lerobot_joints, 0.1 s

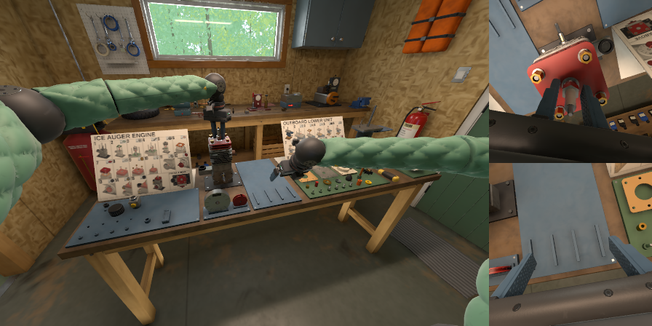R joints 114 73 -113 136 -119 70 -111, 648 -337 126, 57 -1 -82, -1 -100 0, 106. L joints 107 13 -96 76 -74 92 25, 860 -98 249, -1 0 -100, 60 80 0, 31. Torso joints 523. Base. Camera 150 -28 517, 83 -22 -50, -26 -97 0
{"right_j1.pos": 113.7, "right_j2.pos": 73.4, "right_j3.pos": -113.4, "right_j4.pos": 136.3, "right_j5.pos": -119.0, "right_j6.pos": 69.9, "right_j7.pos": -110.8, "right_grip.pos": 96, "left_j1.pos": 106.9, "left_j2.pos": 13.1, "left_j3.pos": -95.8, "left_j4.pos": 75.5, "left_j5.pos": -73.7, "left_j6.pos": 92.0, "left_j7.pos": 25.1, "left_grip.pos": 28, "t1.pos": 523.4, "forward.pos": 0.0, "left.pos": 0.0, "turn_left.pos": 0.0}

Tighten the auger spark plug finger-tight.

{"right_j1.pos": 113.8, "right_j2.pos": 73.4, "right_j3.pos": -113.4, "right_j4.pos": 136.3, "right_j5.pos": -119.0, "right_j6.pos": 69.9, "right_j7.pos": -110.8, "right_grip.pos": 96, "left_j1.pos": 108.3, "left_j2.pos": 13.0, "left_j3.pos": -98.1, "left_j4.pos": 75.6, "left_j5.pos": -71.8, "left_j6.pos": 90.5, "left_j7.pos": 53.2, "left_grip.pos": 28, "t1.pos": 523.3, "forward.pos": 0.0, "left.pos": -0.1, "turn_left.pos": 0.0}
